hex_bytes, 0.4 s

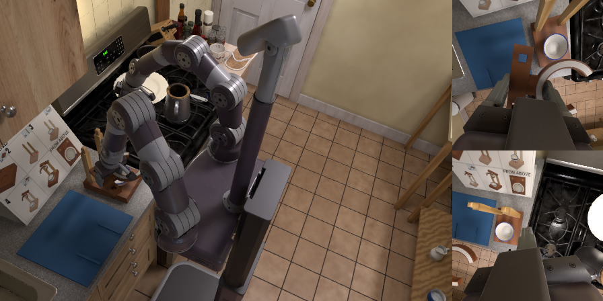R -279 1120 1131, -41 91 0, -1 -1 100, 0. L -264 1176 836, -18 97 16, 69 1 72, 70. Base. Camera 2355, 10 76 65, 99 -13 0

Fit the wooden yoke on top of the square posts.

802804804800800800FFF8EA96C77272680AB975C8800800800
